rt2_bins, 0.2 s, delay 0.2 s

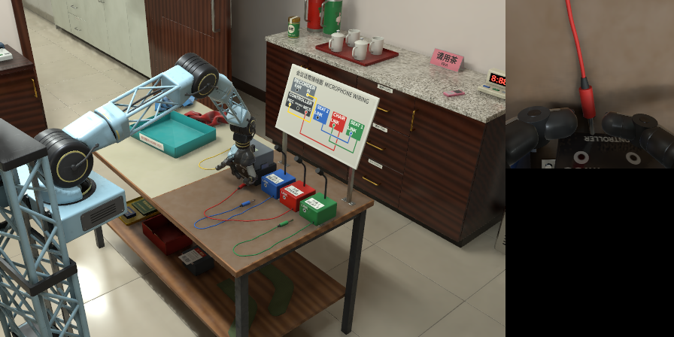R 886 104 38, 6 8 -99, 8 99 9, 21, tips 0 -23 158, 30 123 159, 0 21 160, -30 121 161. Base. Camera -569 -1304 1280, 63 59 -51, 68 -73 0

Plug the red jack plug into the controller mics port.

0 128 128 128 128 128 128 222 128 130 129 128 127 129 128 127 128 128 128 128 128 128 128
